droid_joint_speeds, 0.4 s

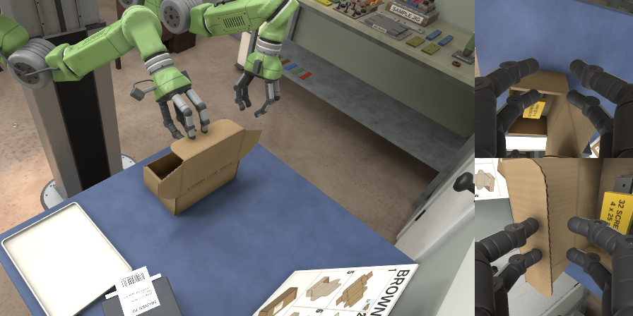R joints -37 -25 64 87 5 -103 -118, 534 -3 180, 75 -1 -66, -66 1 -75, 27, tips 18 -22 146, 18 22 145, -18 21 145, -18 -21 146. L joints 9 -11 87 42 75 -148 -111, 532 215 155, 12 -21 -97, 97 22 8, 30, tips 18 23 147, 18 -23 147, -18 -23 146, -18 23 147. Torso joints 718. Base. Camera 954 -403 700, -41 58 -71, 71 69 16

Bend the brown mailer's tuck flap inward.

[0.16, 0.33, 0.40, -0.53, 0.74, -0.82, 0.25, 0.73, 0.000, -0.002, 0.003, 0.000, 0.003, 0.003, 0.000, 0.004, 0.003, 0.000, -0.016, -0.001, 0.00, 0.01, -0.01, 0.00, 0.00, 0.00, 0.00, 0.76, 0.000, 0.000, 0.000, 0.000, 0.000, 0.000, 0.000, 0.000, 0.000, 0.000, 0.000, 0.000, 0.000, 0.000, 0.000, 0.000]
